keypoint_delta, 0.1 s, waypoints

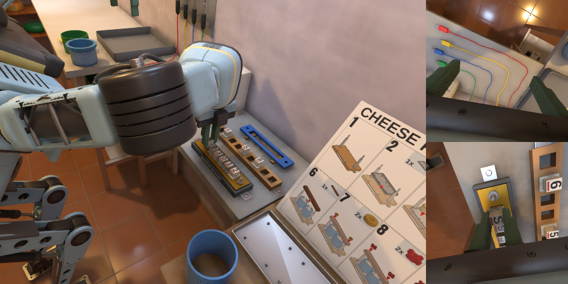R 35 454 547, -1 100 0, 84 1 55, 19. L -250 218 862, 0 100 0, -70 0 71, 110. Base. Camera 506, 6 64 76, 100 -10 0

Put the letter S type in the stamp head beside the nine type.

R500510500515501511484501490 B500500500
